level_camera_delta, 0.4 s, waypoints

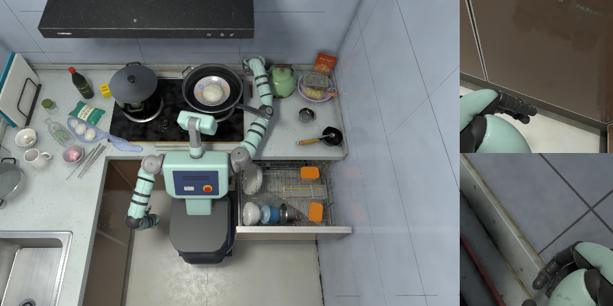R 99 1539 1295, -10 99 2, -31 -5 95, 7, tips 15 25 91, 15 52 92, 5 37 62. L -555 2041 519, -8 61 79, 70 -53 48, 81, tips 13 10 103, 18 -89 104, 3 -89 105. Base. Camera 2390, 0 91 42, 100 0 0

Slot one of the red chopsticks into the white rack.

R495504503499514510497t500501500i500498499m500500500 L500500500 B500500500
